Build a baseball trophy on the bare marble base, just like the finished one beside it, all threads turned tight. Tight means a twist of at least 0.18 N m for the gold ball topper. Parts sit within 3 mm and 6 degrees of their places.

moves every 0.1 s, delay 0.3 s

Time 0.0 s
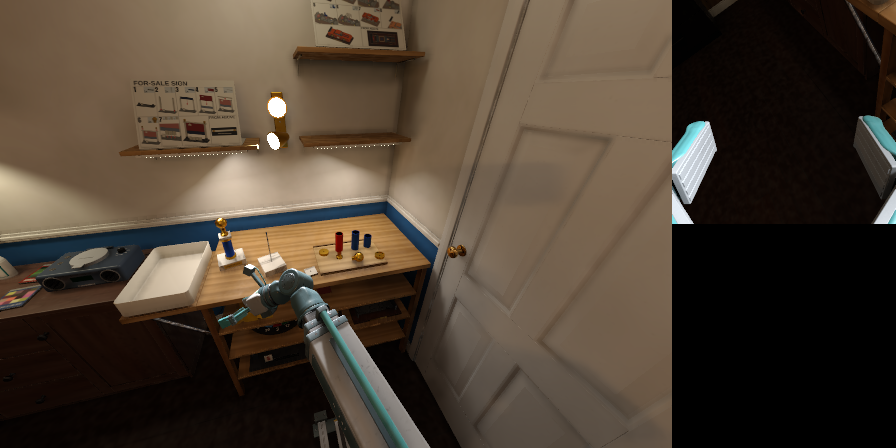C530 R425643359414551501520531593096e487618338

hold
R505500505500501500500
R512499512500504500500
R524499524501508499500
R535500535501512499500
R545501544501515498500
R550502550501516498500
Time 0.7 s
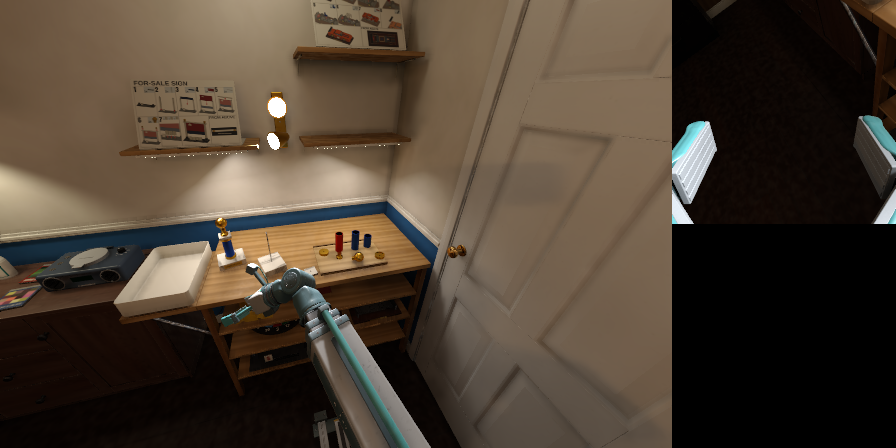C530 R428643361414551503522531592096e488618338

R552503552501517497500
R553504553501518497496
R554505553502519497500
R554506553502519497492
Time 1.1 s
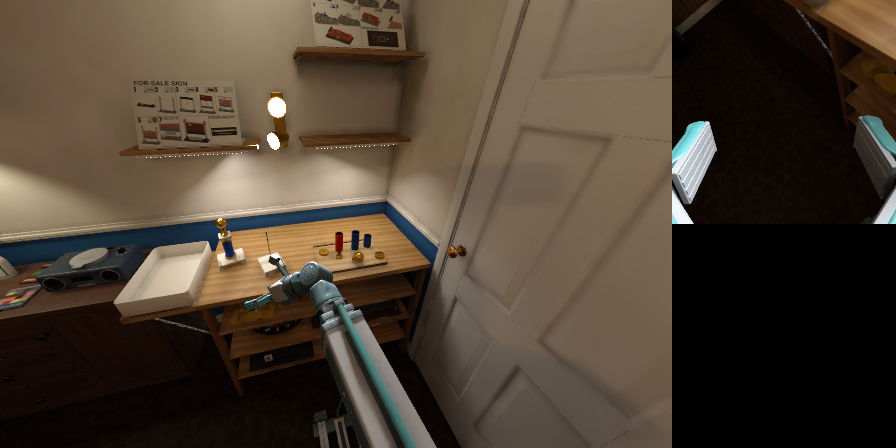C530 R442643375417553517537530588096e498618342

R554507552502518497500
R554507553501518496496
R554507553501518496500
R554508553501518496496
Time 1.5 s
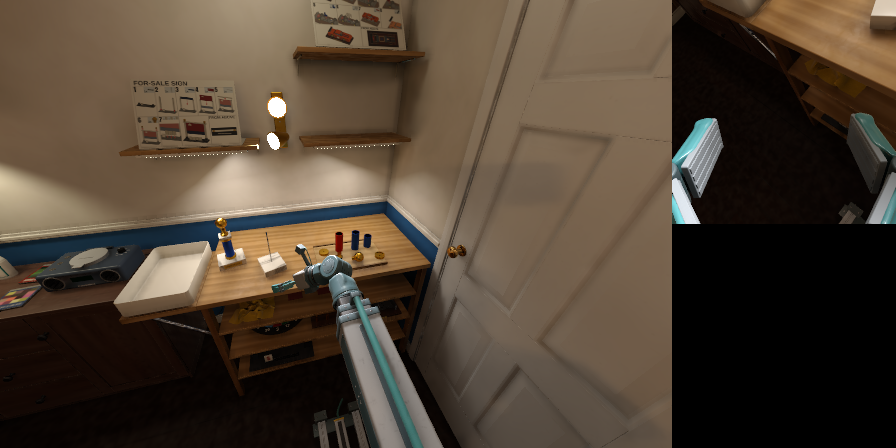C530 R459645392424555534555527579088e508618349

R554508552502518496500
R554509552502517495496
R554509552501516495500
R554510552501516495496
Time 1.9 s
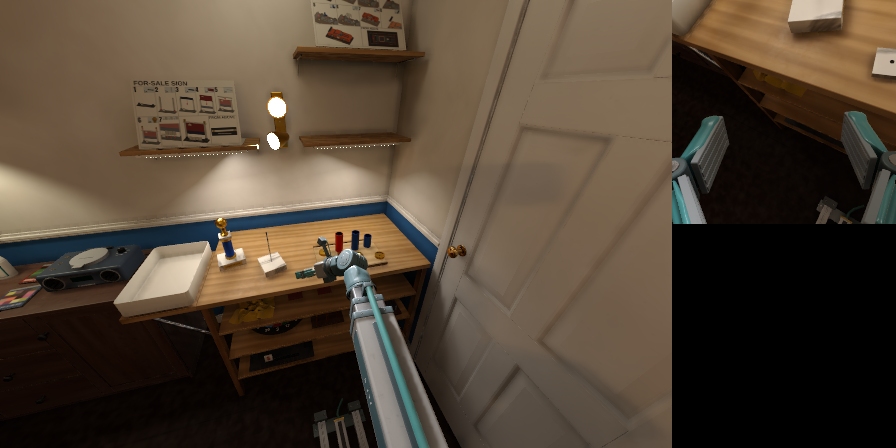C530 R477647410434557549570524567081e517618357

R554510552501516495500
R554510551501515495497
R554510551501514494500
R554511551501514494500
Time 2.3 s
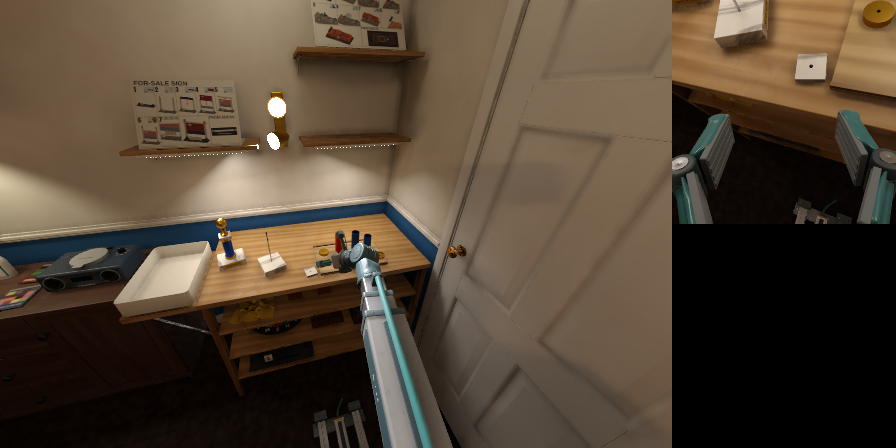C530 R494650426447559560582519554074e526619366

R554512551501513494500
R553512551501513495500
R554513551501512495500
R553514551501512495500
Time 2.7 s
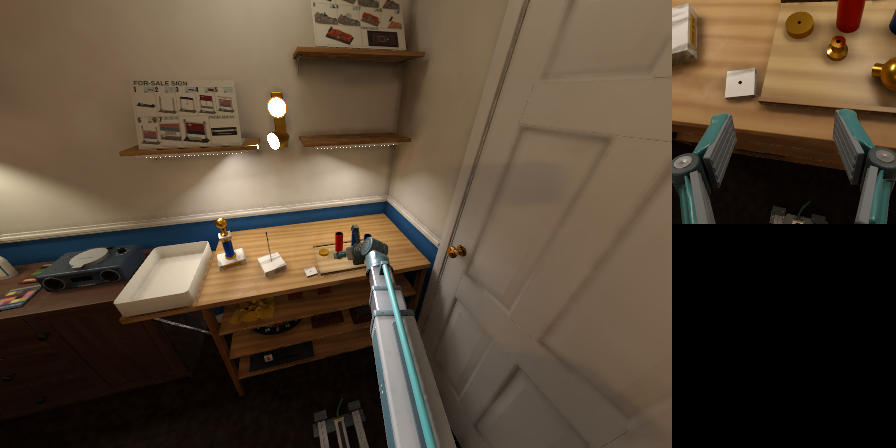C530 R512653443460562568591514540071e534621378

R553515551501511494500
R552516551500511495500
R552517550500510495500
R552519550500510495500
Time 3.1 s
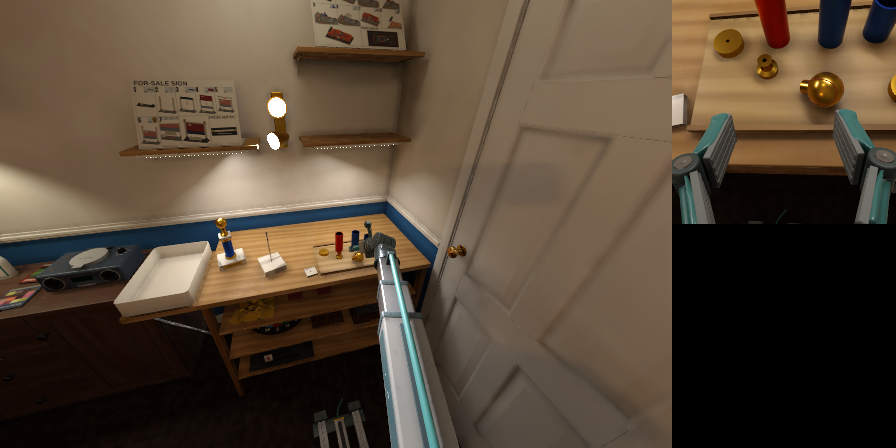C530 R529658460473563573596508528071e542624391

R550522548500509496500
R547524546500508496500
R538524539500506497500
R528523529500505498500
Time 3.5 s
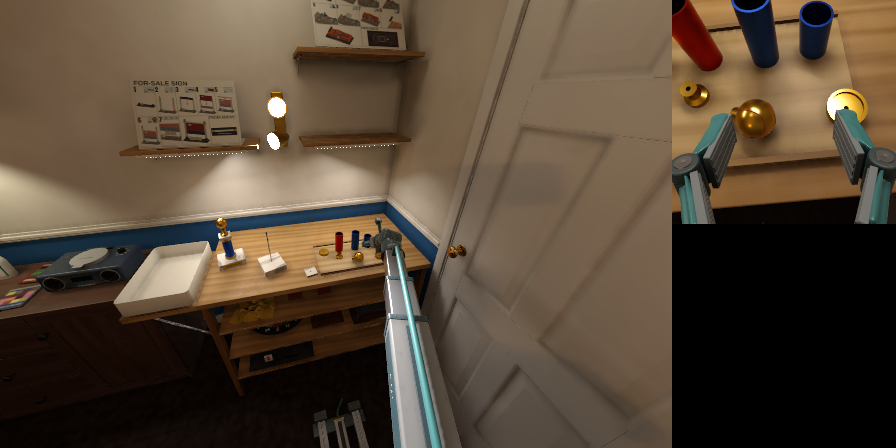C530 R546664476485564575599503517071e551628406

R517517518
R508512509500502499500
R504506504
R501503502
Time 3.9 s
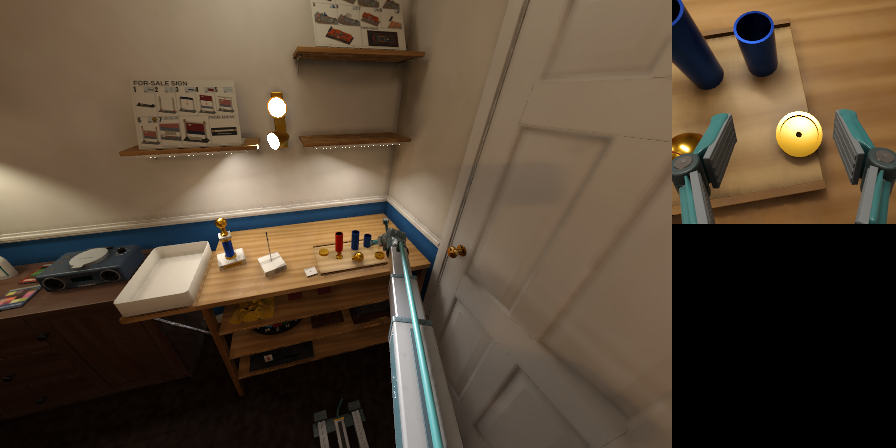C530 R558671488492564576599500510071e559634419

hold
hold
R500500500
hold
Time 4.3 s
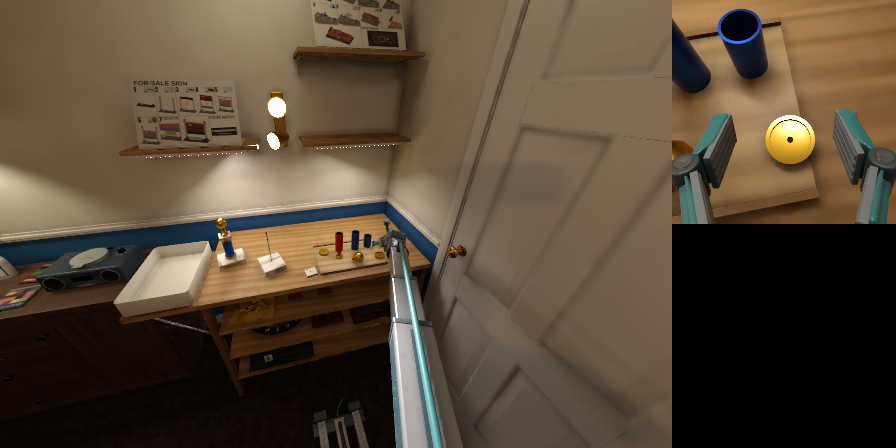C530 R560673490493564576600499509071e560636422

R500502500
R501509502
R502520504
R503532506
R503541507
R502540505
R501534503
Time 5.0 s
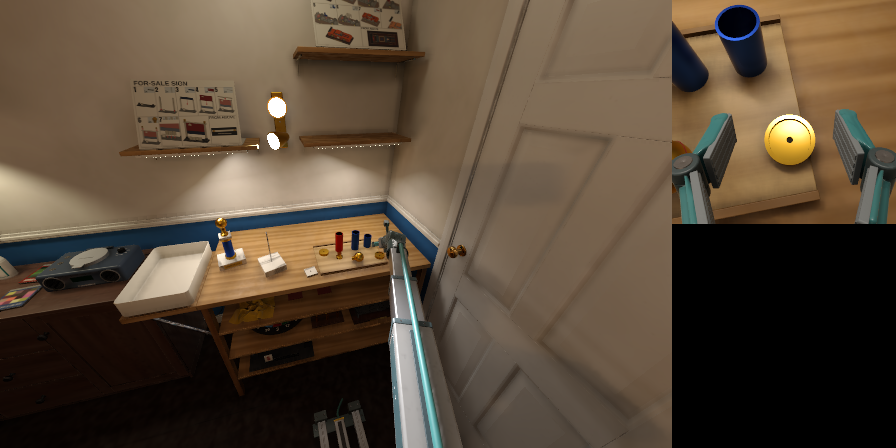C530 R560676491493564576600499509071e560639423

R501524501
R500515500
hold
hold
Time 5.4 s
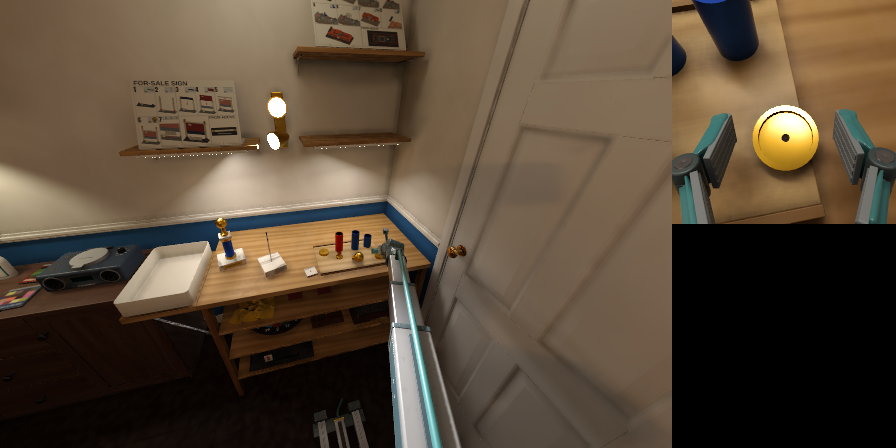C530 R561688492493564576600499509071e561649424

hold
R500500500500500500460
R500500500500500500460
R500500500500500500460
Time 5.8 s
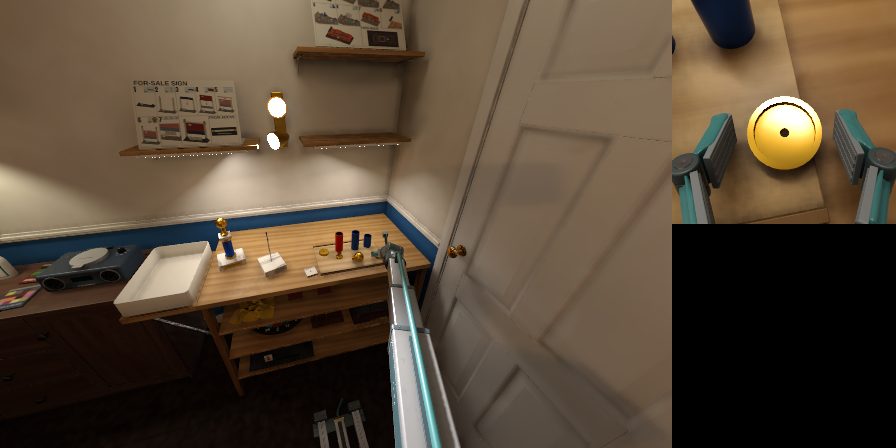C530 R561692492493564576600499509071e561653424

R500500500500500500460
R500500500500500500460
R500500500500500500490
R500500500500500500490
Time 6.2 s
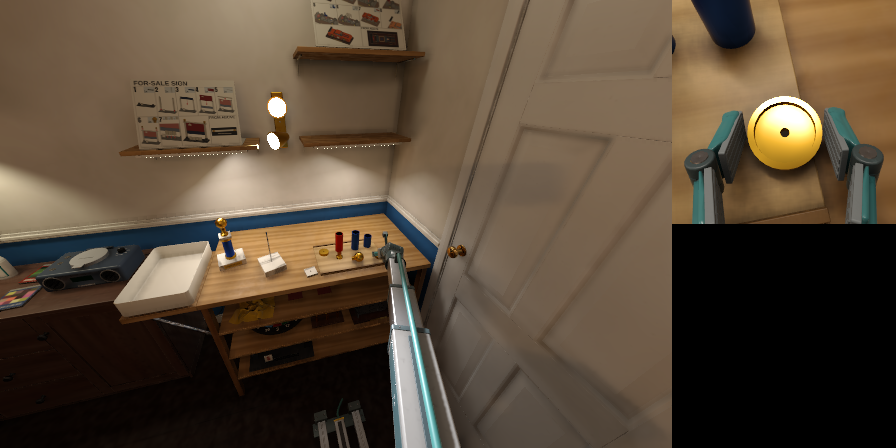C530 R561692492493564576600499509054e561653424

R500500500500500500490
hold
hold
hold
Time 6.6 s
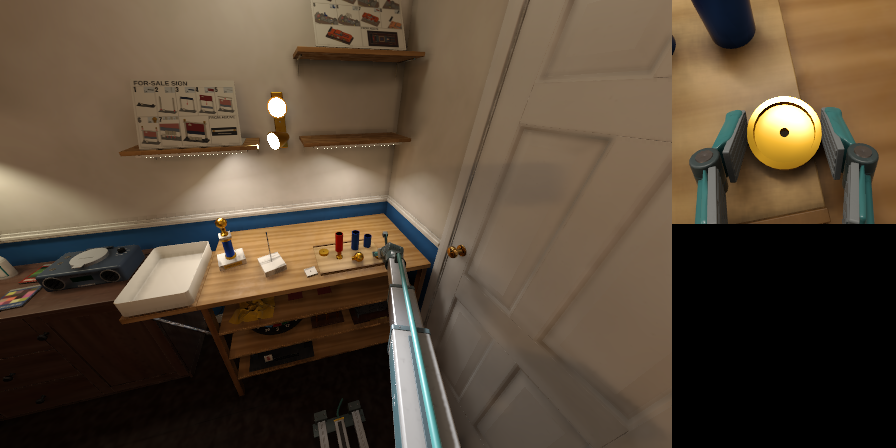C530 R561692492493564576600499509053e561653424

hold
hold
hold
hold
